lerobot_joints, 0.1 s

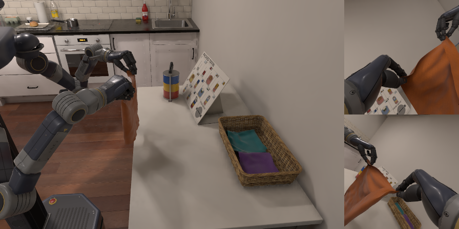R joints 51 61 -45 102 90 -57 -22, 540 -128 1206, 46 53 -71, 43 57 70, 0, tips 15 38 126, 24 47 125, 8 48 126, -10 43 56, -22 42 51. L joints 48 46 -45 118 53 -55 3, 537 124 1182, 62 -43 -66, -58 32 -75, 0, tips 15 -36 126, 22 -49 125, 8 -48 126, -10 -43 56, -22 -42 51. Torso joints 592. Base. Camera 635 -859 1604, 6 83 -55, 100 -7 0
{"right_j1.pos": 51.5, "right_j2.pos": 61.5, "right_j3.pos": -45.2, "right_j4.pos": 102.0, "right_j5.pos": 90.3, "right_j6.pos": -57.5, "right_j7.pos": -21.8, "right_grip.pos": 0, "right_thumb_x.pos": 14.7, "right_thumb_y.pos": 37.7, "right_thumb_z.pos": 125.7, "right_index_x.pos": 23.5, "right_index_y.pos": 47.3, "right_index_z.pos": 124.7, "right_middle_x.pos": 8.1, "right_middle_y.pos": 48.4, "right_middle_z.pos": 126.0, "right_ring_x.pos": -9.8, "right_ring_y.pos": 42.7, "right_ring_z.pos": 55.8, "right_little_x.pos": -21.9, "right_little_y.pos": 41.8, "right_little_z.pos": 50.9, "left_j1.pos": 48.1, "left_j2.pos": 45.5, "left_j3.pos": -44.7, "left_j4.pos": 118.2, "left_j5.pos": 52.9, "left_j6.pos": -55.3, "left_j7.pos": 3.0, "left_grip.pos": 0, "left_thumb_x.pos": 14.6, "left_thumb_y.pos": -35.7, "left_thumb_z.pos": 125.7, "left_index_x.pos": 21.6, "left_index_y.pos": -49.3, "left_index_z.pos": 125.3, "left_middle_x.pos": 8.0, "left_middle_y.pos": -48.1, "left_middle_z.pos": 125.9, "left_ring_x.pos": -9.9, "left_ring_y.pos": -43.2, "left_ring_z.pos": 56.0, "left_little_x.pos": -21.9, "left_little_y.pos": -41.7, "left_little_z.pos": 50.8, "t1.pos": 592.1, "forward.pos": 0.0, "left.pos": 0.0, "turn_left.pos": 0.0}

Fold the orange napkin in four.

{"right_j1.pos": 53.1, "right_j2.pos": 58.7, "right_j3.pos": -47.7, "right_j4.pos": 104.0, "right_j5.pos": 87.7, "right_j6.pos": -55.1, "right_j7.pos": -20.5, "right_grip.pos": 0, "right_thumb_x.pos": 17.7, "right_thumb_y.pos": 64.2, "right_thumb_z.pos": 115.1, "right_index_x.pos": 20.8, "right_index_y.pos": 39.7, "right_index_z.pos": 121.5, "right_middle_x.pos": 4.6, "right_middle_y.pos": 37.3, "right_middle_z.pos": 119.7, "right_ring_x.pos": -10.1, "right_ring_y.pos": 42.6, "right_ring_z.pos": 55.7, "right_little_x.pos": -21.3, "right_little_y.pos": 41.1, "right_little_z.pos": 51.2, "left_j1.pos": 48.1, "left_j2.pos": 50.1, "left_j3.pos": -44.3, "left_j4.pos": 116.2, "left_j5.pos": 56.9, "left_j6.pos": -58.3, "left_j7.pos": 1.6, "left_grip.pos": 0, "left_thumb_x.pos": 17.5, "left_thumb_y.pos": -62.2, "left_thumb_z.pos": 115.7, "left_index_x.pos": 19.8, "left_index_y.pos": -37.5, "left_index_z.pos": 120.1, "left_middle_x.pos": 4.9, "left_middle_y.pos": -37.9, "left_middle_z.pos": 120.1, "left_ring_x.pos": -10.2, "left_ring_y.pos": -42.7, "left_ring_z.pos": 55.7, "left_little_x.pos": -21.5, "left_little_y.pos": -41.7, "left_little_z.pos": 50.7, "t1.pos": 592.0, "forward.pos": 0.2, "left.pos": -0.1, "turn_left.pos": 0.0}
